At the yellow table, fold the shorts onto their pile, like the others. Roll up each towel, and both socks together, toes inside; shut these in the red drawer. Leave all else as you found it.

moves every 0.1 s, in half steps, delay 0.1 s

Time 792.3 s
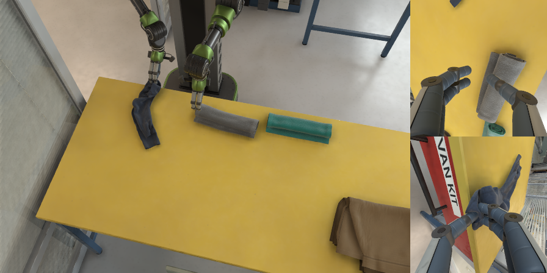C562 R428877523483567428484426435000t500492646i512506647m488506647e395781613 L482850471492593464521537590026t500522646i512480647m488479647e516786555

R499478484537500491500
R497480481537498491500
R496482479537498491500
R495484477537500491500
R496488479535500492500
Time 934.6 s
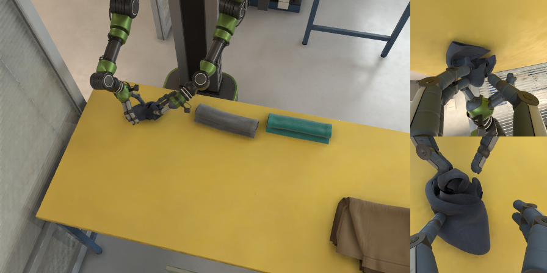C562 R415874477547578460483463409113t500434645i512564647m488565647e405799564 L436871480419559501478472407030t500524645i512477646m488477647e520802564

L522478500480514498500
L522478500480516498500
L523478499478516500500
Rt500499500 L522476500476518499500
L522478500476518499500
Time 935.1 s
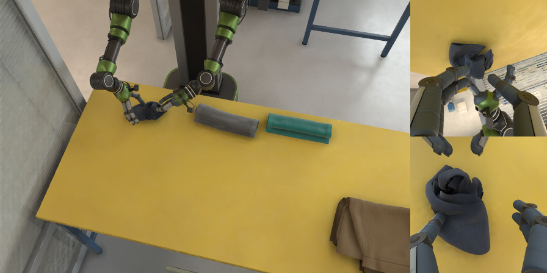C562 R415874477547578460483463409113t500434646i512564647m488565647e405799564 L441866480420560502467459415030t500524645i512477646m488477647e521802566

L518480503480516498500
L514486500486512500500
L508492502
hold
hold
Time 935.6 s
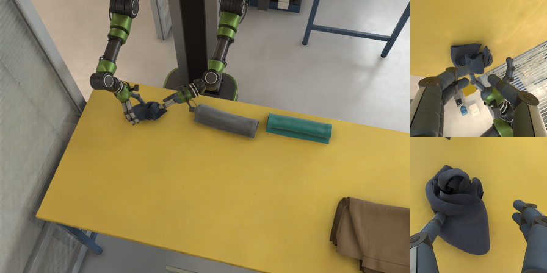C562 R415874477547578460483463409114t500434646i512564647m488565647e405799564 L444863480421561502459450424030t500524645i512477646m488477647e520802567

Rt500499499 L501498502
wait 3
Rt500496500i500504500m500503500 L501498502497502499500t500496500i500504500m500505500
R501498502 L501496502494504499500t500495500
R501496502t500496500 L501496502492506498500t500495500i500505500m500505500
R499496503 L503494501487508499500t500495500i500505500m500505500
